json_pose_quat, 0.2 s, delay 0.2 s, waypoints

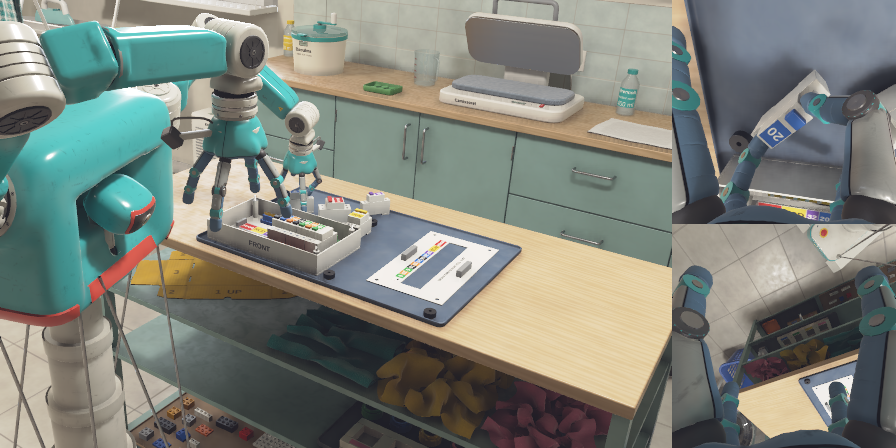R 391 -150 367, 0 0 -100, 0 100 0, 126, tips 0 -73 123, 72 0 123, 0 72 123, -72 0 123. L 232 658 62, -9 19 -98, 89 45 0, 38, tips 0 26 121, 87 0 116, 0 -25 122, -88 0 115. Base. Camera 751 -1025 756, -22 89 -40, 97 25 4
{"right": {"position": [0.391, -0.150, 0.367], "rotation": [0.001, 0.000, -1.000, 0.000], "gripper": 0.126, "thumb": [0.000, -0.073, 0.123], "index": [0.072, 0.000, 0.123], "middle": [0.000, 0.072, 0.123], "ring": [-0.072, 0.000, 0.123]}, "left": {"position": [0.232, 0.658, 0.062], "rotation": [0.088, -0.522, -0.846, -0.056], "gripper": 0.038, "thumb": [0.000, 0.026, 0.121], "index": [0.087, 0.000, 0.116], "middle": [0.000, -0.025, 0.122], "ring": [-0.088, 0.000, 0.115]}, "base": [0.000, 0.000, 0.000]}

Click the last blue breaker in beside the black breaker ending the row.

{"left": {"position": [0.231, 0.656, 0.071], "rotation": [0.089, -0.528, -0.843, -0.053], "gripper": 0.023, "thumb": [0.000, -0.010, 0.096], "index": [0.082, 0.000, 0.119], "middle": [0.000, 0.022, 0.080], "ring": [-0.086, 0.000, 0.117]}, "base": [0.000, 0.000, -0.001]}
